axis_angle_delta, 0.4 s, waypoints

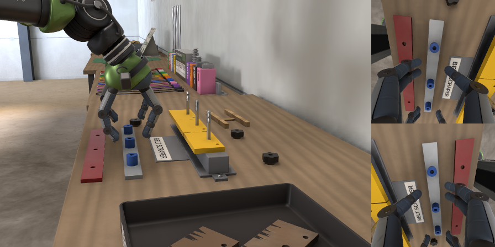R 328 -119 65, 0 0 -100, -100 0 0, 45, tips 0 -32 145, 12 31 146, -12 31 146. L 328 36 67, 0 0 -100, 100 1 0, 45, tips 0 32 146, 12 -31 147, -12 -31 147. Base. Camera 307 -892 280, 16 95 -25, 98 -17 -1

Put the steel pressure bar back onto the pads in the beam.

right position: 0.0 0.0 0.0; gripper: 4.6; thumb: 0.0 0.0 0.0; index: 0.0 0.0 0.0; middle: 0.0 0.1 0.1
left position: 0.0 0.0 0.0; gripper: 9.7; thumb: 0.0 3.2 0.3; index: 0.0 -3.0 0.2; middle: 0.0 -3.0 0.2
base: 0.0 0.0 0.0
